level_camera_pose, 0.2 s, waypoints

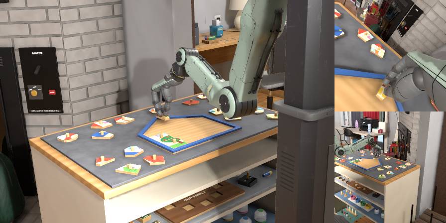R -42 558 1708, -1 100 0, -70 0 71, 2, tips 19 45 149, 31 65 150, 9 69 150, -13 49 76. Base. Camera 615, -1 31 95, 100 5 0
R489640677499600500430500571002t500500500i500500500m500500500r500500500 B500500500

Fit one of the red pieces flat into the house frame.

R490640677499600500430500571000t500503499i500499500m500499499
